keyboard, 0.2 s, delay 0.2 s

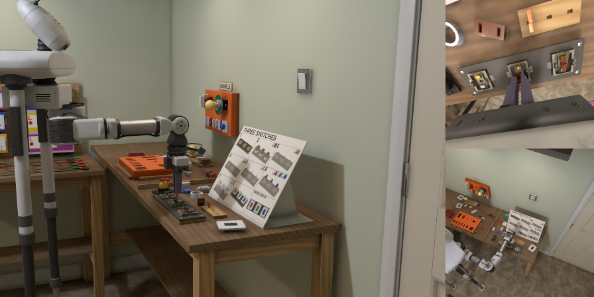R -150 424 1618, 0 100 -1, 39 0 -92, 7. Base. Camera 1348, 0 17 99, 100 -1 0

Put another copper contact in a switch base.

> f8 x3
